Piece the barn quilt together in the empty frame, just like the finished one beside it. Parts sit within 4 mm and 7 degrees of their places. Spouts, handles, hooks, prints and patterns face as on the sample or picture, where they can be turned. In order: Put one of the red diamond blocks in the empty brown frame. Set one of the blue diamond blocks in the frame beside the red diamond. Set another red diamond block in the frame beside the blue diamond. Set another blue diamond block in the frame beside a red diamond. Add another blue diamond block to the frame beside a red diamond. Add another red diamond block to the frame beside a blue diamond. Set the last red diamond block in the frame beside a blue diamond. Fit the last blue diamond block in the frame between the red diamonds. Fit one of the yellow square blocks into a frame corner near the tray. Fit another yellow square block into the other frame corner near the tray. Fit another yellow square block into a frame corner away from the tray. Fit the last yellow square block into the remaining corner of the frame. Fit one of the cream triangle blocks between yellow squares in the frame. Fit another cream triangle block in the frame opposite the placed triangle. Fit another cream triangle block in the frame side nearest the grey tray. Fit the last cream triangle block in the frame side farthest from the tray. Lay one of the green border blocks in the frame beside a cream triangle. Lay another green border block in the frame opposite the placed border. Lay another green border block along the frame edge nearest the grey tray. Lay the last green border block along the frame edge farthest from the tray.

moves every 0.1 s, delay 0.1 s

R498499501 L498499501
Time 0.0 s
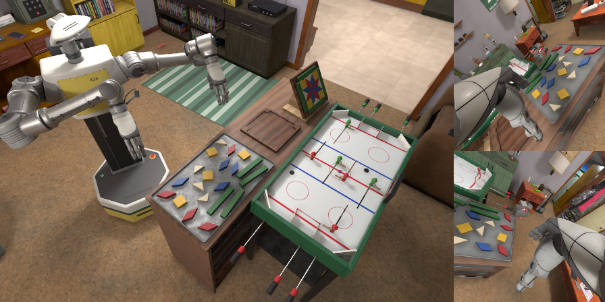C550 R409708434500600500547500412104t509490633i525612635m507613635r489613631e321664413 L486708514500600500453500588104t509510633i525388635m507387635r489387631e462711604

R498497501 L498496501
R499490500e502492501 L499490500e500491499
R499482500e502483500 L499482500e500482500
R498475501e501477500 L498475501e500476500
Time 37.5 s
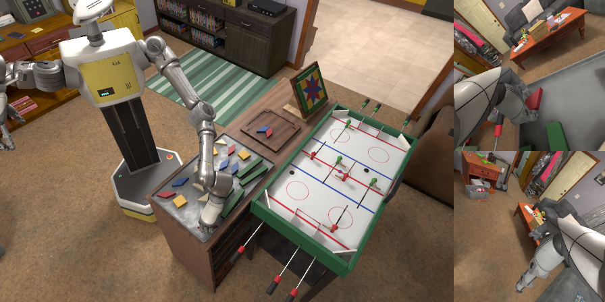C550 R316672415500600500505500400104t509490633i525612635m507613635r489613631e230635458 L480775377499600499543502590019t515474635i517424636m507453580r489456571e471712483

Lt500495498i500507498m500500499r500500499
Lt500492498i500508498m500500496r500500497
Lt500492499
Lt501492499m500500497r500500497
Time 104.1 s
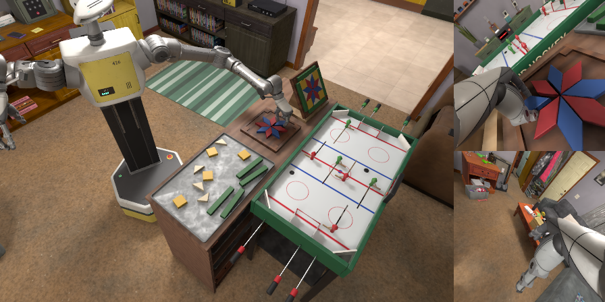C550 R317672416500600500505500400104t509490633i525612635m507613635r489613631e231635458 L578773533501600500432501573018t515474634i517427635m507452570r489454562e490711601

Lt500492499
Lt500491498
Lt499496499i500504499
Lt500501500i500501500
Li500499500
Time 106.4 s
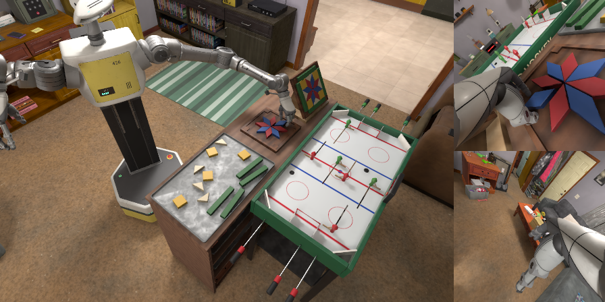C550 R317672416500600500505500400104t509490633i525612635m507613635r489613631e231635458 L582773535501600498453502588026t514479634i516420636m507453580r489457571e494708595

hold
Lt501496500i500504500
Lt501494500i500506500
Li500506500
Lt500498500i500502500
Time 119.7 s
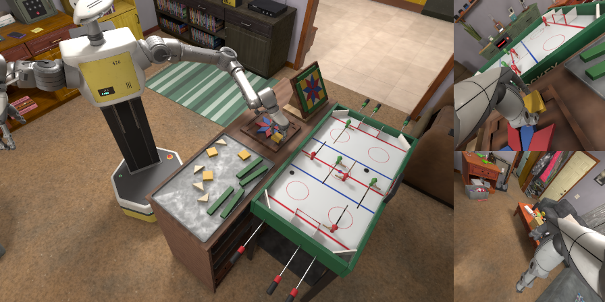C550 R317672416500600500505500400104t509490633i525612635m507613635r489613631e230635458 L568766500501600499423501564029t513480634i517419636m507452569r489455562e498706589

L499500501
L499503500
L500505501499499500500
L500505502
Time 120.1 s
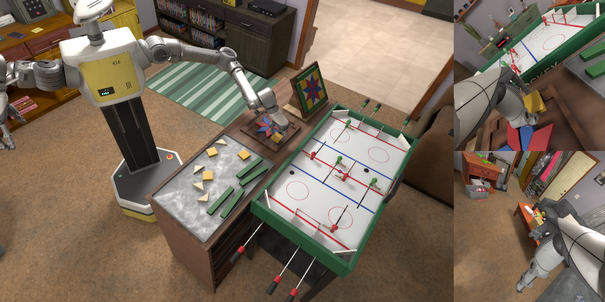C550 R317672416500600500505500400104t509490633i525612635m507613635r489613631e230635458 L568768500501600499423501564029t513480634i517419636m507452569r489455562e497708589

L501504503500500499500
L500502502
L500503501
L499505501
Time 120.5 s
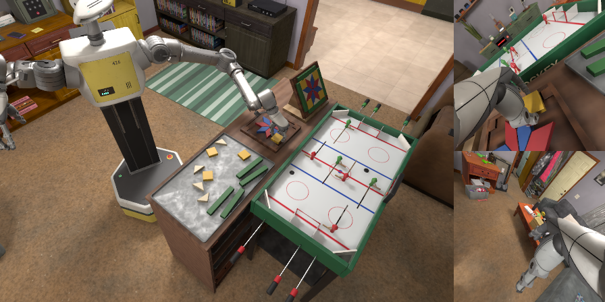C550 R317672416500600500505500400104t509490633i525612635m507613635r489613631e230635458 L568769501501600499423502564029t513480634i517419636m507452569r489455562e497709589

L499506501
L499505501
L500503501
hold
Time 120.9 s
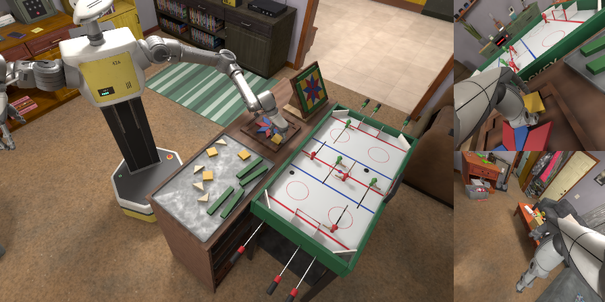C550 R316672416500600500505500400104t509490633i525612635m507613635r489613631e230635458 L568771500501600499423502563029t514480634i517419635m507452569r489455562e497710588

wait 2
L500500501
hold
L500500501
hold
Lt500496500i500504500
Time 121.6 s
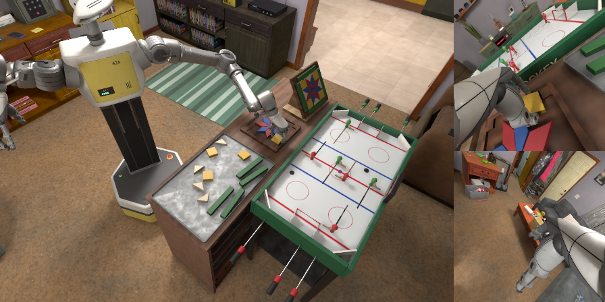C550 R316672416500600500505500400104t509490633i525612635m507613635r489613631e231635458 L568771500501600499423502563029t513481634i516419636m507452569r489455562e497710588

Lt500499500i500501500
Lt500501500i500499500
hold
Lt500501500i500499500
Lt500501500i500499500
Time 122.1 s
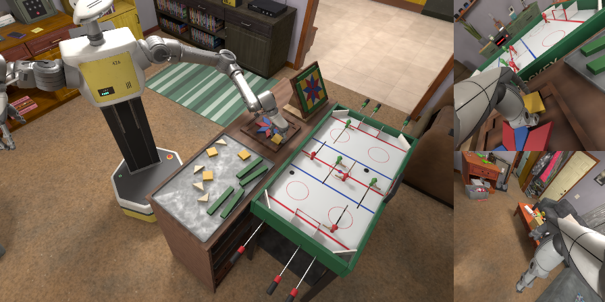C550 R317672416500600500505500400104t509490633i525612635m507613635r489613631e230635458 L569772500501600499423502563031t513482634i516417636m507452569r489455562e497710588

Lt500502500i500498500
Li500498500
Li500498500m500501503r500501503
Lm500501506r500501505
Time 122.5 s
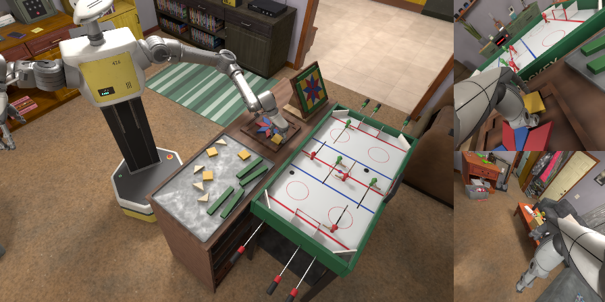C550 R317672416500600500505500400104t509490633i525612635m507613635r489613631e230635458 L569772501501600499423502563034t513484634i516415636m507452570r489455563e497710588

L499498500501500501500m500500507r500501506
L500497500504500505500m500500507r500501505
L502496500507500509500r500501504
L506495503508500510500m500500503
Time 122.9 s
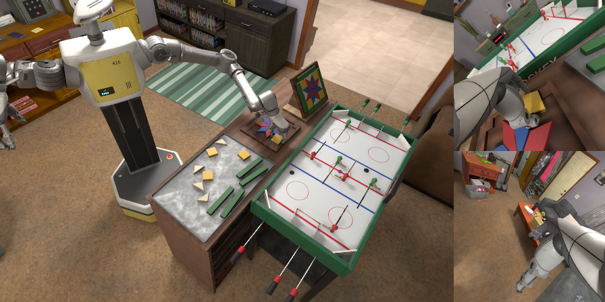C550 R317672416500600500505500400104t509490633i525612635m507613635r489613631e230635458 L569771501495600504423493563034t513484634i516415636m507453579r490457570e499707585

L505495505507500509500
L499496506504500505500
L493497506
L490499507
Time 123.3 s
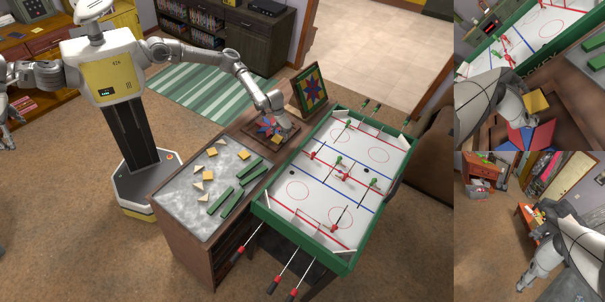C550 R317672416500600500505500400104t509490633i525612635m507613635r489613631e230635458 L569770503486598511424482563034t513484634i516415636m507453580r490457571e502703582

L489499506
L491499504
L494500503
L496500502
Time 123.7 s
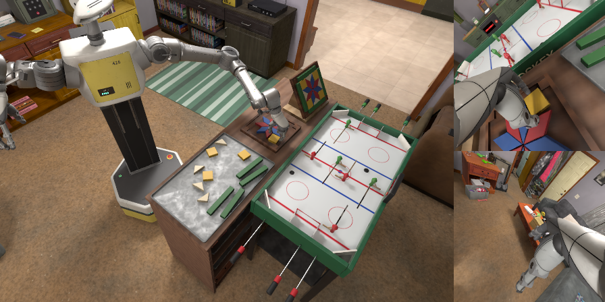C550 R317672416500600500505500400104t509490633i525612635m507613635r489613631e230635458 L566770505487599511424483563034t513484634i516414636m507453580r490457571e501703586

L497499502
hold
hold
hold
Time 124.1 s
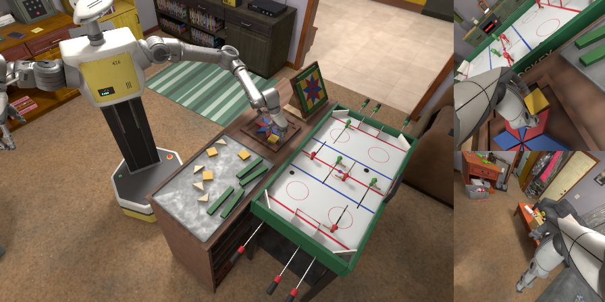C550 R317672416500600500505500400104t509490633i525612635m507613635r489613631e230635458 L565770505486598511424483563034t513484634i516414636m507453580r490457571e500703586

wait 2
L498499500
hold
L498499500
hold
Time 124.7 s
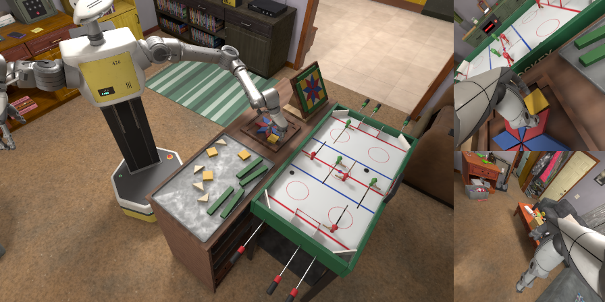C550 R317672416500600500505500400104t509490633i525612635m507613635r489613631e230635458 L565770505486598511424483563034t513484634i516414636m507453580r490457571e500703586

hold
L500497500
L500495499
L500489500
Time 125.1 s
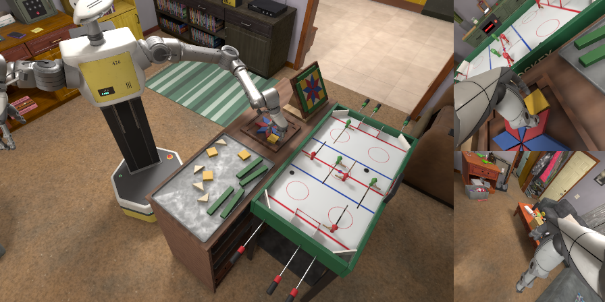C550 R317672416500600500505500400104t509490633i525612635m507613635r489613631e230635458 L565770505486598511424483563034t513484634i516414636m507453580r490457571e501702586

L499485500500499500500
L498484500501498500500
L497486500501496501500
L493487499502496502500
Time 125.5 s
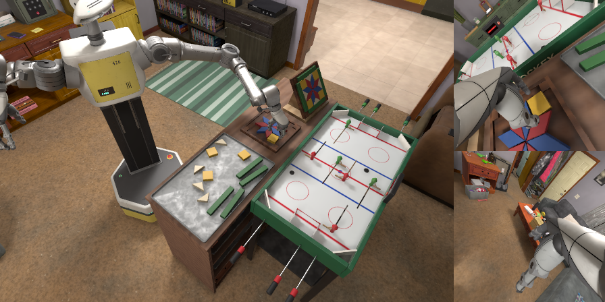C550 R317672416500600500505500400104t509490633i525612635m507613635r489613631e230635458 L564764504485598511422482560034t513484634i516414636m507453580r490457571e501699586

L486487497503497504500
L479491498504499505500
L474496500504501506500
L473501501504503505500
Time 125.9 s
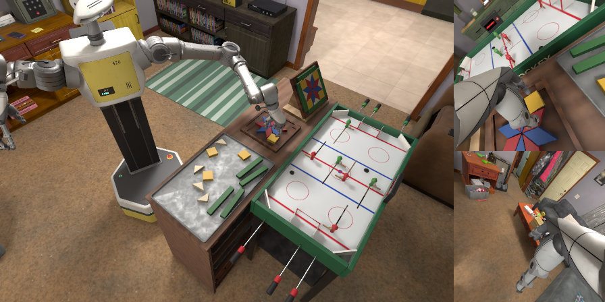C550 R317672416500600500505500400104t509490633i525612635m507613635r489613631e230635458 L557761504479596516422474557034t513484634i516414636m507453580r490457571e502697587

L475503502503504504500
L482505502502504503500
L490505501
L496504500
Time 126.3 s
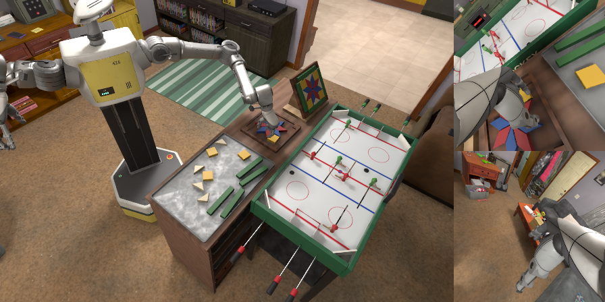C550 R317672416500600500505500400104t509490633i525612635m507613635r489613631e230635458 L549763504476595520426469560034t513484634i516414636m507453580r490457571e502697588

hold
hold
hold
L499500501
L499502501
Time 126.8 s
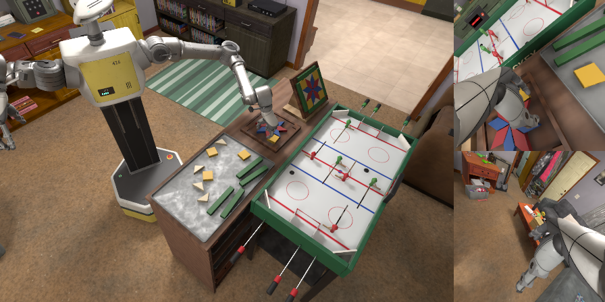C550 R317672416500600500505500400104t509490633i525612635m507613635r489613631e230635458 L549764504476595520426469560034t513484634i516414636m507453580r490457571e501697588

L499504501
L499505501
L499505501
L499504500
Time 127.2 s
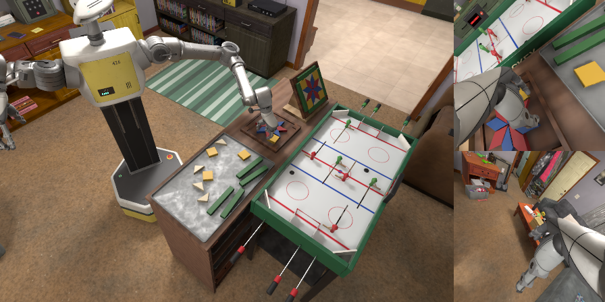C550 R317672416500600500505500400104t509490633i525612635m507613635r489613631e230635458 L549766504476595520426469560034t513484634i516414636m507453580r490457571e501698588

L499504500
L499504500
L500504501
L501503503
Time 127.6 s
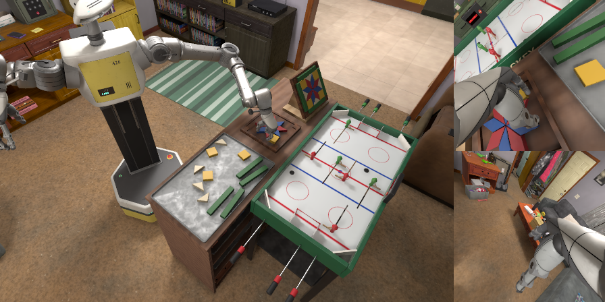C550 R317672416500600500505500400104t509490633i525612635m507613635r489613631e230635458 L549768504476595520426469560034t513484634i516414636m507453580r490457571e501700587

L501502504
L502500504
hold
hold
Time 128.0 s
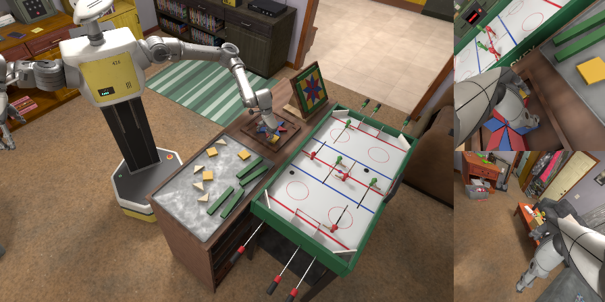C550 R317672416500600500505500400104t509490633i525612635m507613635r489613631e230635458 L550769505476595520426469560034t513484634i516414636m507453580r490457571e501700588

hold
L499495501
L499491500
L499489500
L499488500
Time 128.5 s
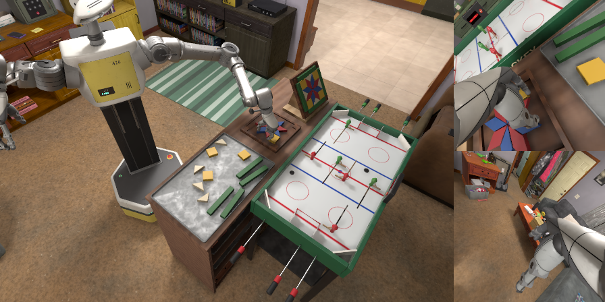C550 R317672416500600500505500400104t509490633i525612635m507613635r489613631e230635458 L550767505476595520426469560034t513484634i516414636m507453580r490457571e501698588

L499488501
L499489501
L499493501
hold
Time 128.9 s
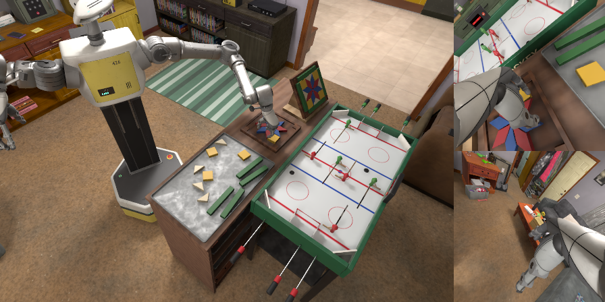C550 R317672416500600500505500400104t509490633i525612635m507613635r489613631e230635458 L550763505476595520426469560034t513484634i516414636m507453580r490457571e501696589

L500498501
hold
L498498500
L494497495499502499500
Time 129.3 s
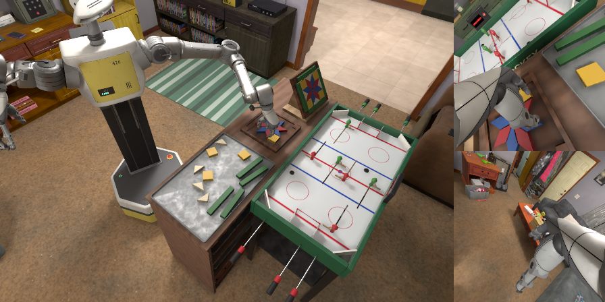C550 R317672416500600500505500400104t509490633i525612635m507613635r489613631e230635458 L550762505476595520426469560034t513484634i516414636m507453580r490457571e502696589

L489494489498503498500
L482492481497504497500
L476491474496506496500
L470491468494507494500
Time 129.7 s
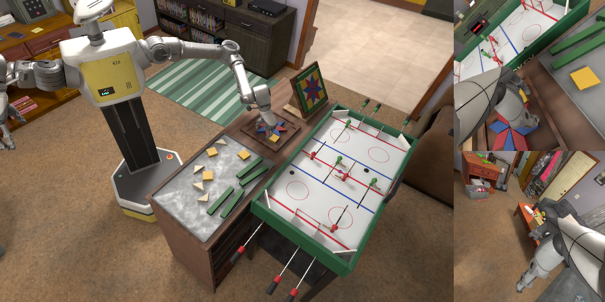C550 R317672416500600500505500400104t509490633i525612635m507613635r489613631e230635458 L545760499480596518428473564034t513484634i516414636m507453580r490457571e501697588

L466493465493507493500
L466496468491506492500
L468500473490505491500
L471506478491504492500
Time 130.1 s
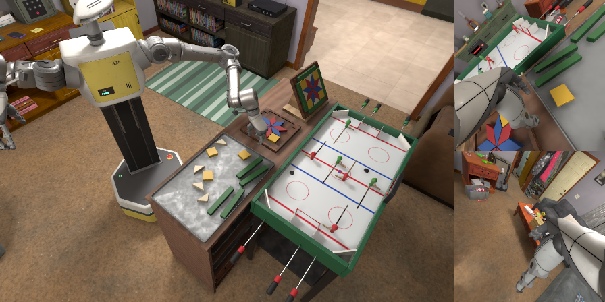C550 R317672415500600500505500400104t509490633i525612635m507613635r489613631e230635458 L532758485492599509433488573034t513484634i516414636m507453580r490457571e499705586

L475511482492503495500
L482517487495501497500
L488520491497500498500
L493518496
